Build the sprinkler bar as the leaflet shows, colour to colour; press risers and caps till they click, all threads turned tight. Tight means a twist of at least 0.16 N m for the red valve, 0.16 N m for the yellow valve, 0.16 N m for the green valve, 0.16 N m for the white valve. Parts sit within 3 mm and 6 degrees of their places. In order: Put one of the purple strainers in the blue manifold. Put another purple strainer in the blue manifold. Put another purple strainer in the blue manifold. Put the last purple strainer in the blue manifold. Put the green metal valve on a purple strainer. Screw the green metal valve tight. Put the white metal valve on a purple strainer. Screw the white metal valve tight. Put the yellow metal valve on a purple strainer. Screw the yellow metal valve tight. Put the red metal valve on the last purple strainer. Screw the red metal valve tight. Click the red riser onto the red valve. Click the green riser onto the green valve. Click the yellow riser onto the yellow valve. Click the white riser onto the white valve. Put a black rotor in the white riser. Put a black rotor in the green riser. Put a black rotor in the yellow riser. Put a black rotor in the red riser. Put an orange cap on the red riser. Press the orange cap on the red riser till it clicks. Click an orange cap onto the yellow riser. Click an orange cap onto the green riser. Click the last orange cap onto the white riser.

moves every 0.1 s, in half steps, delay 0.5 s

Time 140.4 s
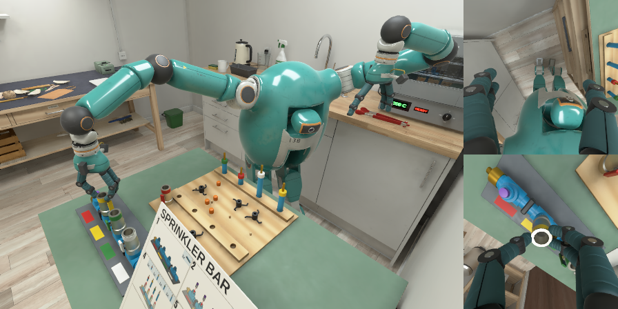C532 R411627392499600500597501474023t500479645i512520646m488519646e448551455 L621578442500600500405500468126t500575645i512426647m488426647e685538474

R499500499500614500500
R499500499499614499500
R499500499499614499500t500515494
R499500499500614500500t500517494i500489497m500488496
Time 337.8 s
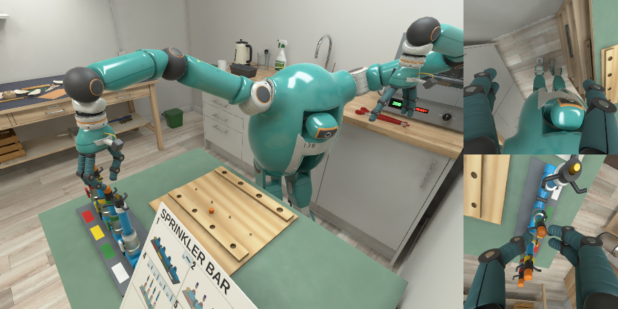C532 R429599376497600494459493409023t500479645i512519646m488519647e460544448 L634578432500600500406500466126t500575645i512426647m488426647e697538466

R554538522500464500500
R554540522500464500500
R552542523501466499500
R551544522501466499500
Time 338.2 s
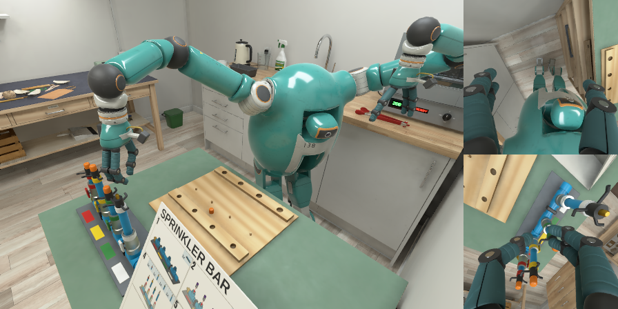C532 R440601381498600493484493402023t500479645i512519646m488519647e461537457 L634578432500600500406500466126t500575645i512426647m488426647e697538465

R553544520500464500500
R554548522500464500500
R552548523500464500500
R552550523500464500500
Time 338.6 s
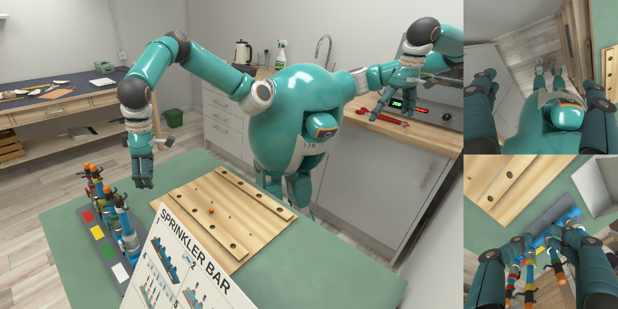C532 R452610386499600493511493401023t500479645i512519646m488519647e462535463 L634578432500600500406500466126t500575645i512426647m488426647e697538465

R553552520501466499500
R554554522501464499500
R554554522500464500500
R551556522500466500500
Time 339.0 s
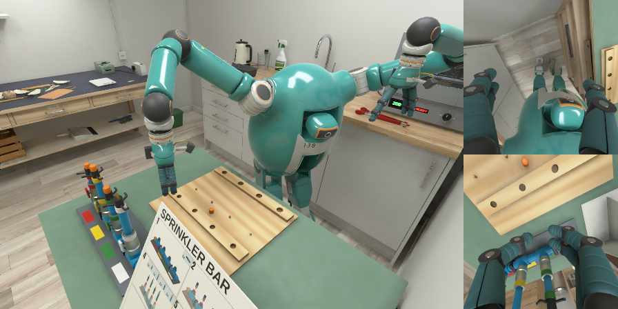C532 R464621391501600493538493408023t500479645i512519646m488519647e462535465 L634578432500600500406500466126t500575645i512426647m488426647e697538465

R548556521500468500500
R543550518500470500500
R533540513500476500500
R524530509500484500500
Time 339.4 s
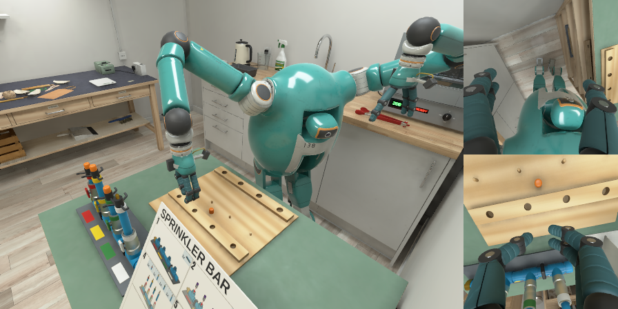C532 R476632396503600494562494422023t500479645i512519646m488519647e461536463 L634578432500600500406500466126t500575645i512426647m488426647e697538465

R512516505
R504504502500498500500
hold
R500500500
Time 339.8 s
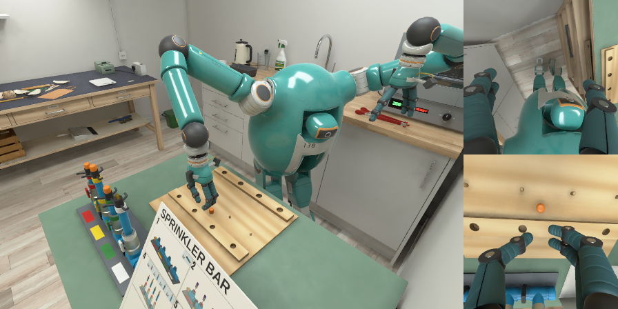C532 R485642400504600495577493436023t500479645i512519646m488519647e461538460 L634578432500600500406500466126t500575645i512426647m488426647e697538466

R501502501
R509516516501500499500
R518532529
R514538522503500500500
R505536509t500504500i500497500m500496500
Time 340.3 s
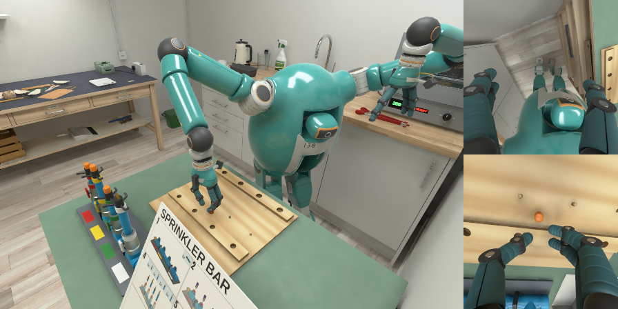C532 R487645401504600495580493440023t500479645i512519646m488519647e460540457 L634578432500600500406500466126t500575645i512426647m488426647e697538466

R500526503500500500500t500505500i500496500m500495500
hold
R500502500t500505500i500496500m500495500
Rt500504500i500496500m500496500
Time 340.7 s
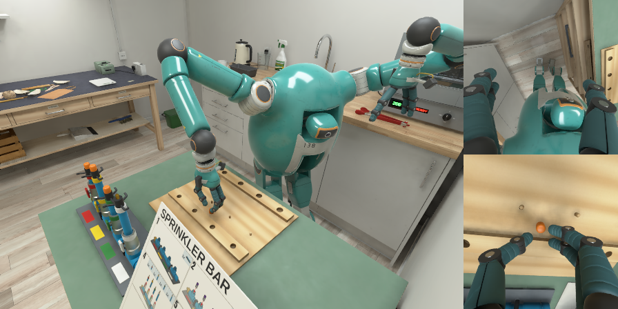C532 R490651405505600496580494440023t500479645i512519646m488519647e460541455 L634578432500600500406500466126t500575645i512426647m488426647e697538466

Ri500496500
Rt500502499i500499500m500498499
Rt500505498i500498499m500496498
Rt500507497i500496498m500494498
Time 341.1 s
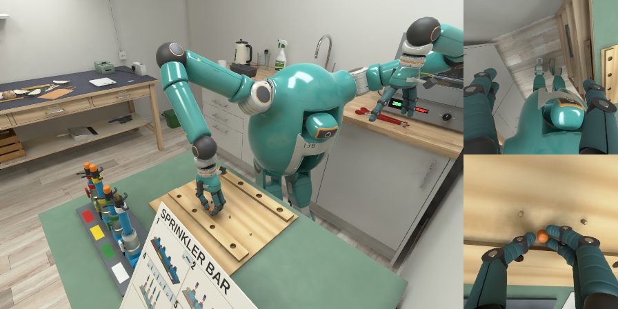C532 R490654406505600496580494440013t500485645i512515646m488514647e460542453 L634578432500600500406500466126t500575645i512426647m488426647e697538466

Rt500505497i500497498m500496498
Rt500505498i500497499m500496499
R499496499
R492474491500502500500m500495499
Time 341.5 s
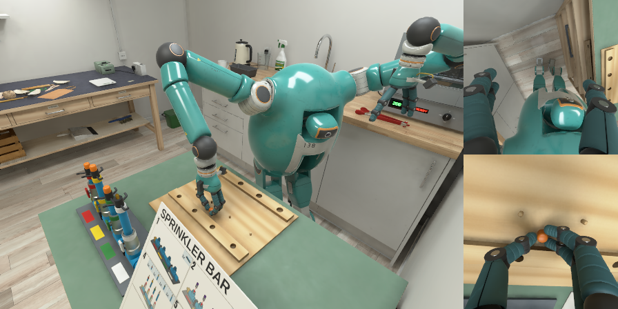C532 R490654406505600496580494440009t500487645i512513646m488512646e460542453 L634578432500600500406500466126t500575645i512426647m488426647e697538466

R481450479500504500500m500495498
R465432464500506500500
R453422453500506500500
R449420446500508500500
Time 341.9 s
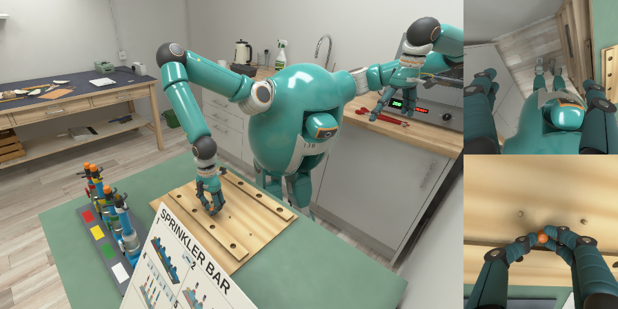C532 R490654406505600496580494440008t500488644i512513646m488512646e460542453 L634578432500600500406500466126t500575645i512426647m488426647e697538466

R448422444501508499500
R447424443501508499500
R447424443500510500500
R447424443499510501500
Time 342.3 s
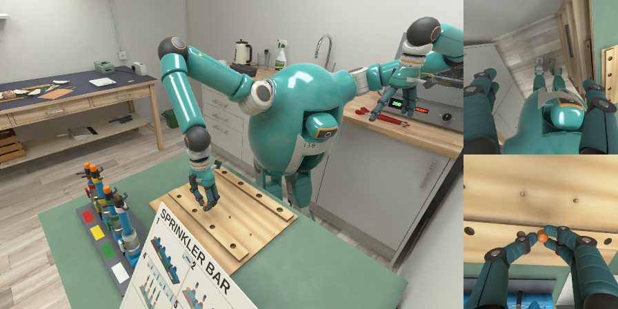C532 R483640398505600496577494437008t500487645i512513646m488512646e461538459 L634578432500600500406500466126t500575645i512426647m488426647e697538466

R447426443500508500500
R443426441500508500500t500506498i500496499m500495498
R443426441500510500500t500507498m500494498
R441426440499510501500i500495499
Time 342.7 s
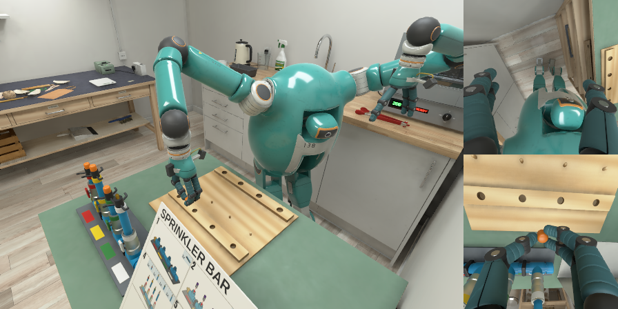C532 R471623385505600496573494432008t500487645i512513646m488512646e460539458 L634578432500600500406500466126t500575645i512426647m488426647e697538466

R443428438499510501500i500495498
R444436443499510501500t500507497i500494498m500493498
R448446447500508500500
R459462459501506501500
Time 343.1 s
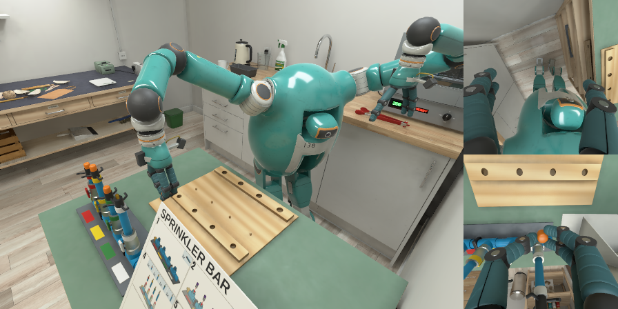C532 R459606372505600496568494427007t500488645i512512646m488512646e459545450 L634578432500600500406500466126t500575645i512426647m488426647e697538466

R472478469501506501500
R485490484
hold
hold
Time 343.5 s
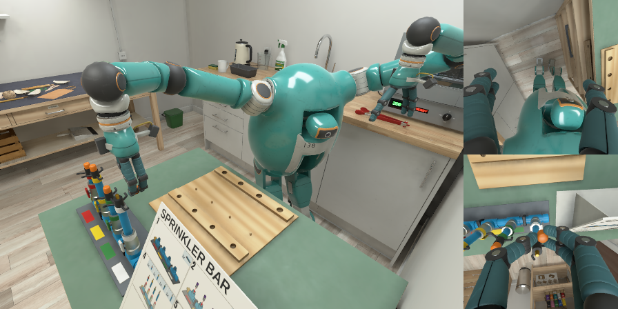C532 R447592360506600495563493423007t500488645i512512646m488512646e462556431 L634578432500600500406500466126t500575645i512426647m488426647e697538466

hold
R499500499
hold
R496502504
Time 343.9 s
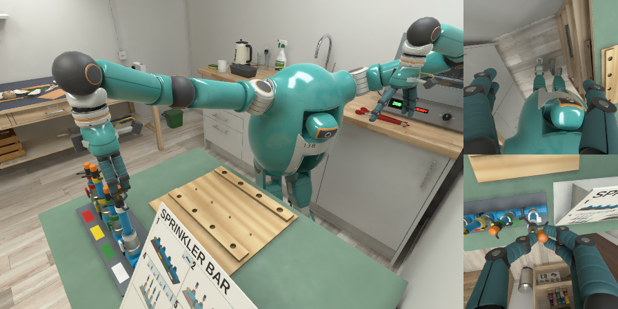C532 R443589355505600496561493421007t500488645i512512646m488512647e468558422 L634578432500600500406500466126t500575645i512426647m488426647e697538466

R488508511500500503500
R486510515
R491510511
R496510504499500501500
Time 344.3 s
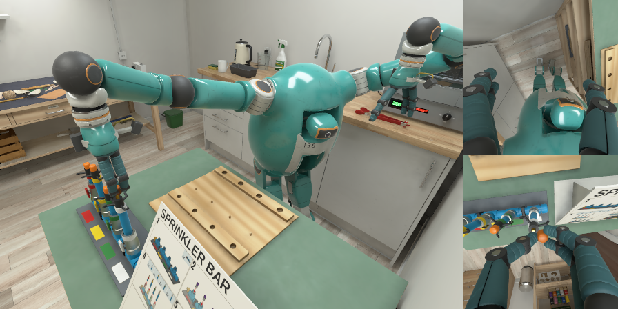C532 R443589355505600495561494421007t500488645i512512646m488512647e468558422 L634578432500600500406500466126t500575645i512426647m488426647e697538466

R499510501
R499508501
R499508499
R499508499
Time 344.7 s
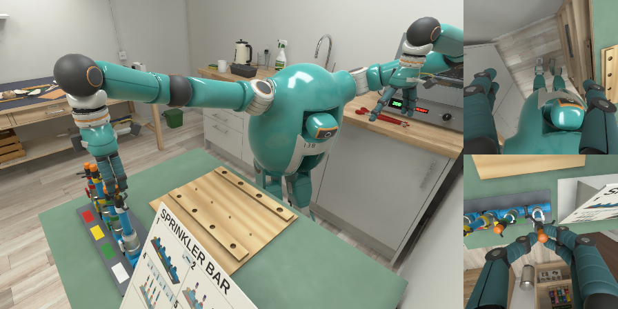C532 R441591358503600495561494421007t500488645i512512646m488512647e465559425 L633578432500600500406500466126t500575645i512426647m488426647e697538466

R500510500
R500508500
hold
hold
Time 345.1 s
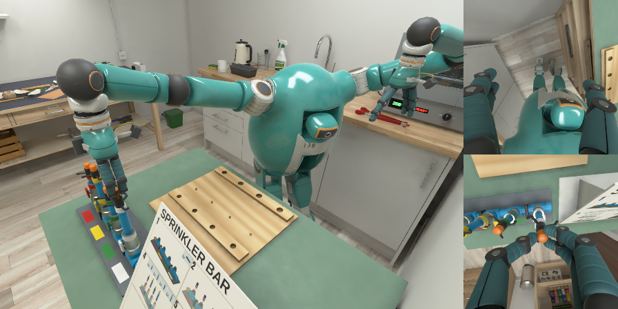C532 R440593358503600495561494421007t500488645i512512646m488512647e464559427 L634578432500600500406500466126t500575645i512426647m488426647e697538465

hold
hold
R499500499
hold
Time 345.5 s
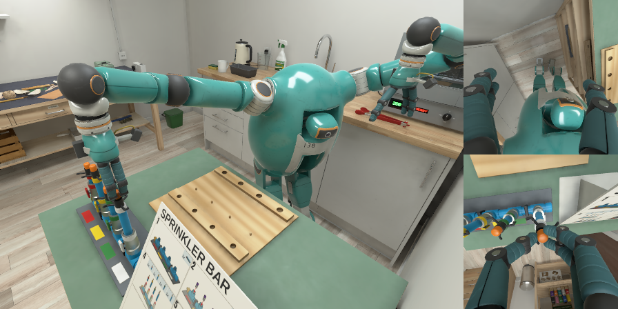C532 R440594358503600495561494421007t500488645i512512646m488511647e464559428 L634578432500600500406500466126t500575645i512426647m488426647e697538466

hold
Rt500506498i500496499m500495498
R499502499t500502499i500499499m500498499
Rt500499500i500501500m500501500
Rt500498500i500502500m500502500
